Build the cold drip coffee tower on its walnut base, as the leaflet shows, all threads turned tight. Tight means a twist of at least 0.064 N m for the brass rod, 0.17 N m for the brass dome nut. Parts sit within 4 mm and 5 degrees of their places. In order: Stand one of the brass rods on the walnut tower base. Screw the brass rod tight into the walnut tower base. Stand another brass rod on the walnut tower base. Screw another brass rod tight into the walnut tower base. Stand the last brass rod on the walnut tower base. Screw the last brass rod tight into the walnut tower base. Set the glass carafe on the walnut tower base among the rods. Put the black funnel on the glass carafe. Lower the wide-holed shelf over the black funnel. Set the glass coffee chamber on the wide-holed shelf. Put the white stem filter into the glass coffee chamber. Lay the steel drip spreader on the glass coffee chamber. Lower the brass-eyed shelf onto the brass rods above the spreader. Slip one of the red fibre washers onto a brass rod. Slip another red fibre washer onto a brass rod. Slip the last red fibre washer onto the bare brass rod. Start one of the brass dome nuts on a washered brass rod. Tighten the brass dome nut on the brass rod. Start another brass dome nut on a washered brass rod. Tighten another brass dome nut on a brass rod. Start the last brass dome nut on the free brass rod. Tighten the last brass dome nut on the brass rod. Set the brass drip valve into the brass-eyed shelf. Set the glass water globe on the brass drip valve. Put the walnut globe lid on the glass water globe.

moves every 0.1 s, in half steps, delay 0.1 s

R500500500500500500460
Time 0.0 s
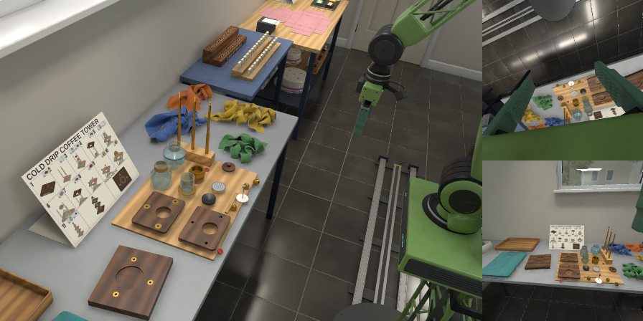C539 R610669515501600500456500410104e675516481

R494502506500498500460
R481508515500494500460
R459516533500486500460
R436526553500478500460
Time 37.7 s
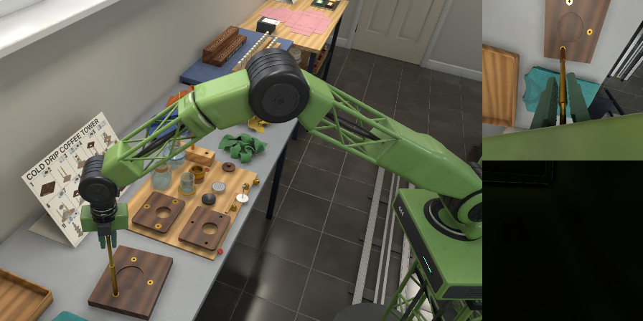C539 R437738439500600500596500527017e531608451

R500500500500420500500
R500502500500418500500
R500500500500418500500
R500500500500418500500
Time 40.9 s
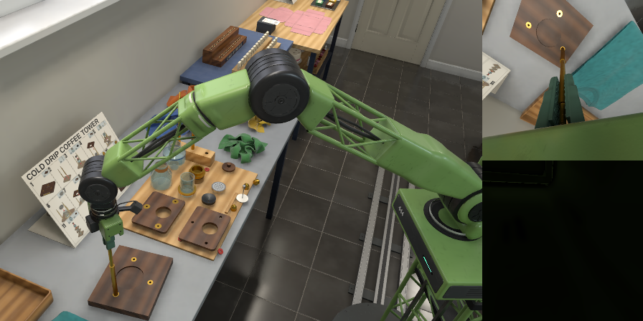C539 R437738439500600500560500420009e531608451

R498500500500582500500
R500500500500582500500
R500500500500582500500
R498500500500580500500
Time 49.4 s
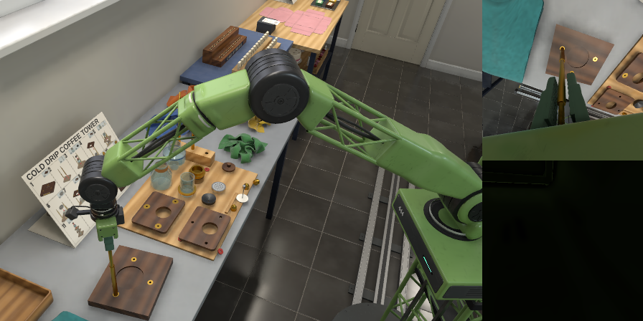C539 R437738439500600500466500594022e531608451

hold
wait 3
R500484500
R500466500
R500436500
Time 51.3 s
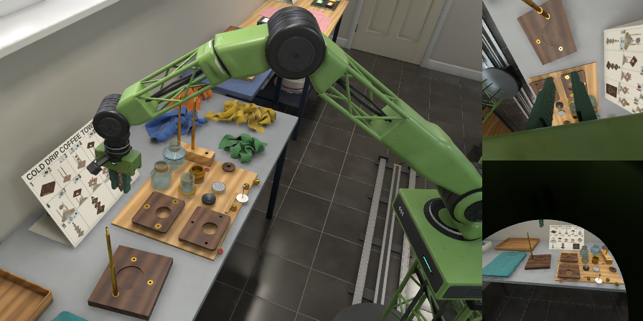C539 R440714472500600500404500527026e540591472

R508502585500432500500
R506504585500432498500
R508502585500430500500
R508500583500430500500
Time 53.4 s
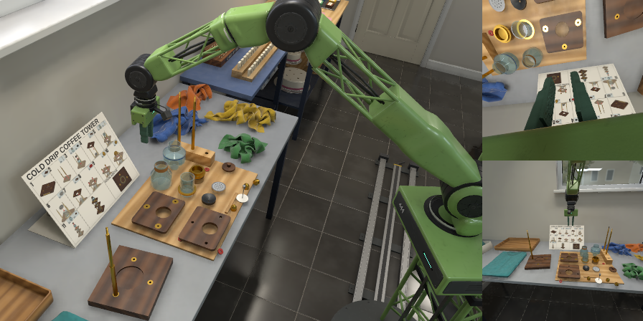C539 R447715532500600501476501403026e545593510

B478453500
R500500502 B476447500
B474443501
B472440501
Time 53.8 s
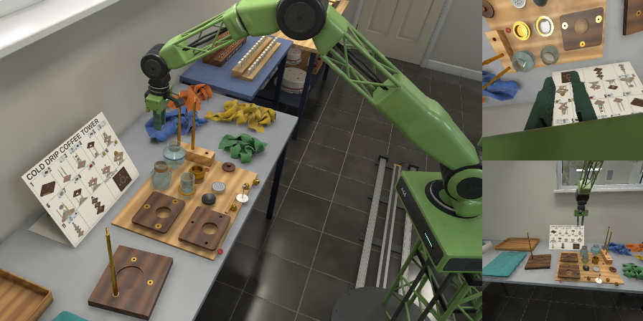C539 R456715554500600501476501403026e553593530

B472439500
B472439500
B473441500
B474444501
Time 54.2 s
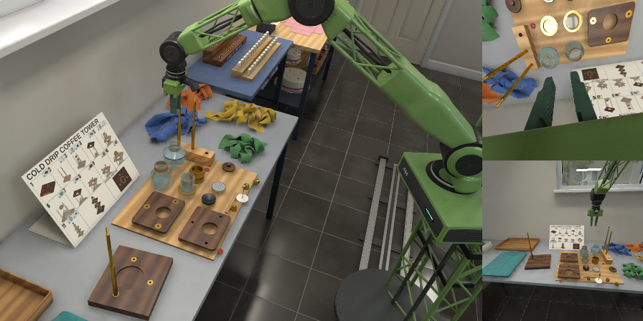C539 R466715581500600500476500403026e563593557

B476449501
B479454500
B483461500
B486470500
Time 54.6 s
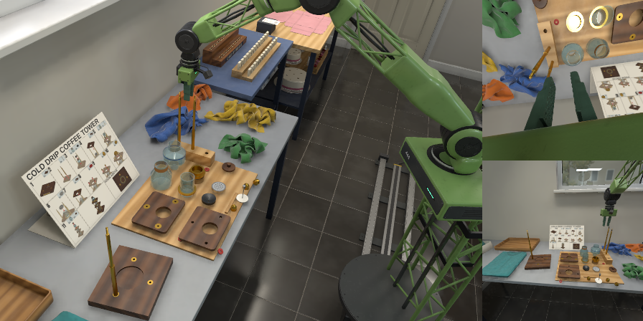C539 R475715604500600500476500403026e572593581

B490479500
B495488500
hold
hold
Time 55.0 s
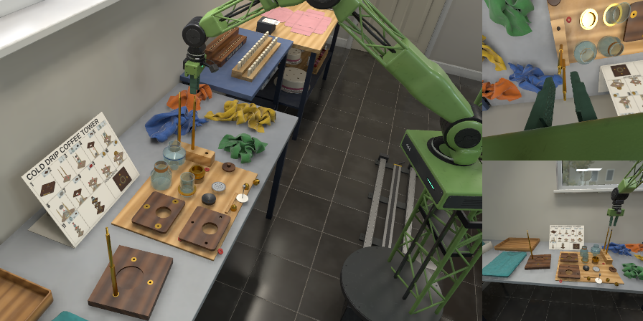C539 R479715615500600500476500403026e576593591

hold
hold
hold
hold
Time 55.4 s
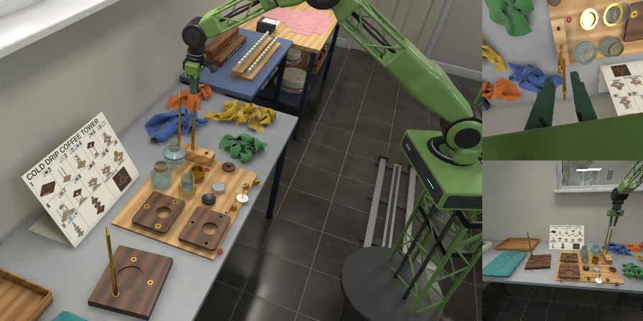C539 R479715614500600500476500403026e576593591

hold
R502516504
R503532508500498500500
R501552508
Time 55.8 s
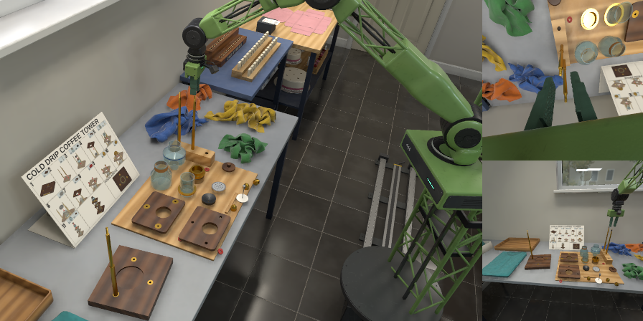C539 R479716615500600501476500403026e576594591

R502564502
R500570500
R500568500
R500558500
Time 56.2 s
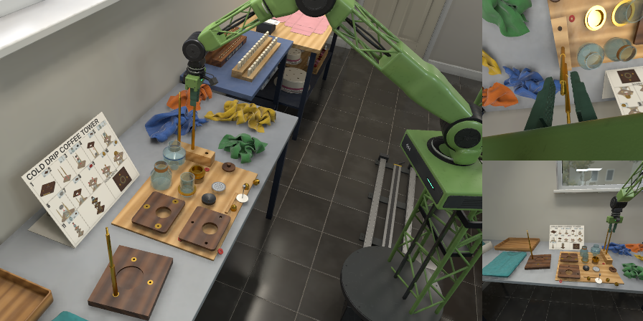C539 R479729616500600500477500403026e572600593

R500542500
R500524500
R500508500
hold
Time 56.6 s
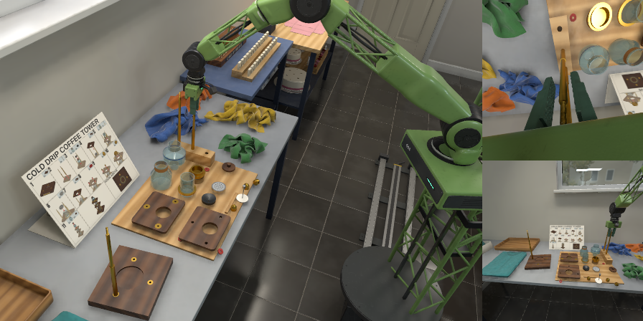C539 R479739616500600500477500403026e569606593

R500498500500500500474
hold
R500500500
hold
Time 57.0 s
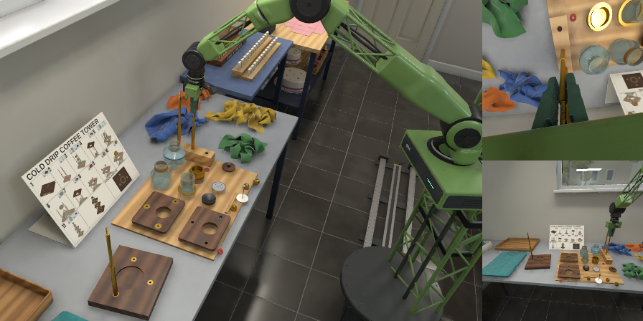C539 R479739616500600500477500403010e569606593

hold
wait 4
R500498500
R500496498
hold
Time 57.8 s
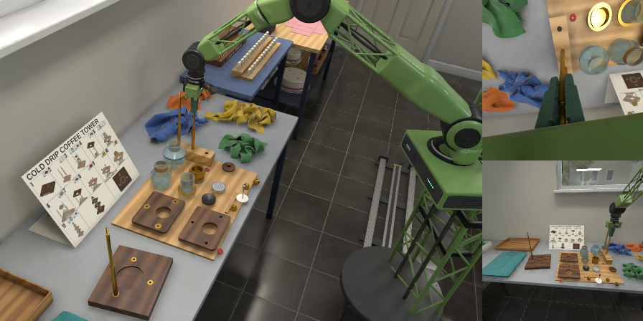C539 R479739616500600500477500403009e569606594

hold
hold
R500482500
R500460500
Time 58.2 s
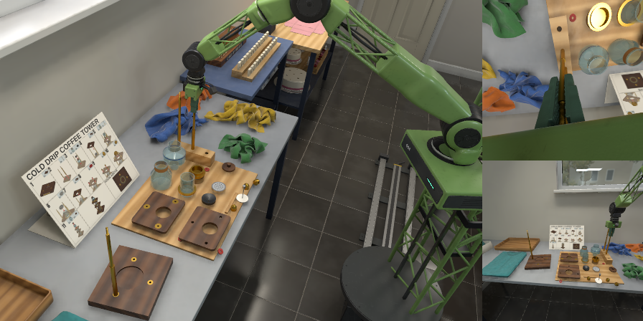C539 R479739615500600500477500403009e569605593

R500428500
R500406498500498500500
R497394484500490500500
R497402466500480500500
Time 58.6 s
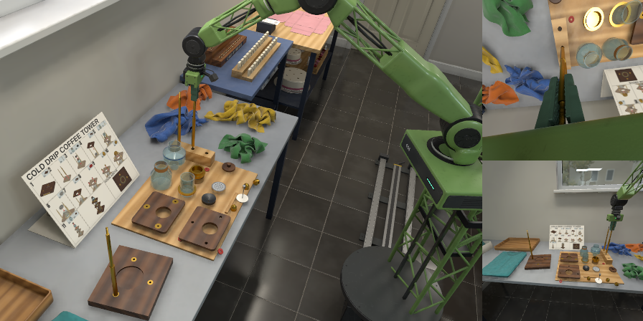C539 R479725615500600500478500403009e573598592

R493428437500462500500
R490456413500446500500
R488480395500436500500
R486498387500430500500
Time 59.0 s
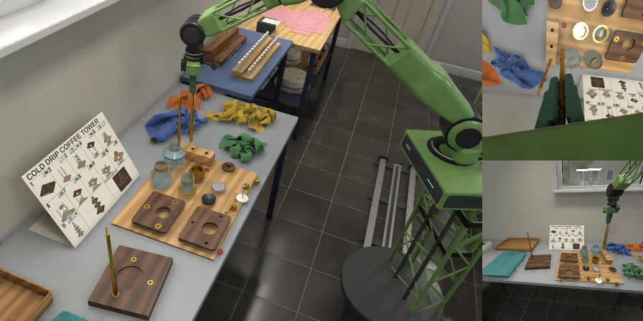C539 R478709603500600500505500400009e577589584

R487506383500428500500
R487508381500426500500
R487506381500426500500
R487506381500426500500
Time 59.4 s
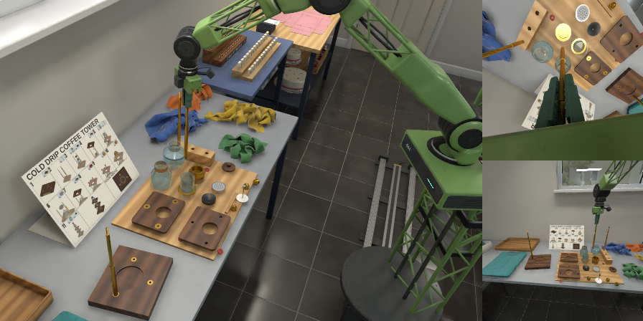C539 R475710574500600500562500421009e575589569

R487506381498426500500
R487506381498426500500
R487506383500428500500
R487506381500428500500
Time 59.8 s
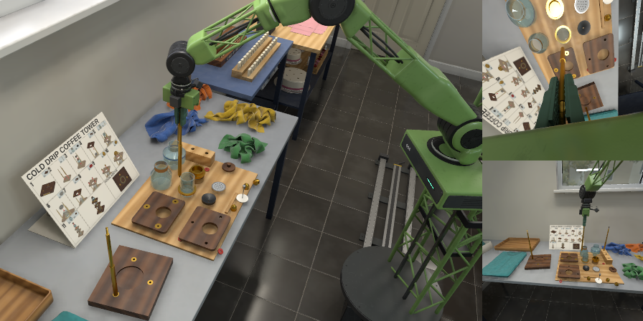C539 R472712548500600500594500466009e573592554

R487506381500426500500
R487506381500426500500
R487506381500426500500
R487506381500426502500
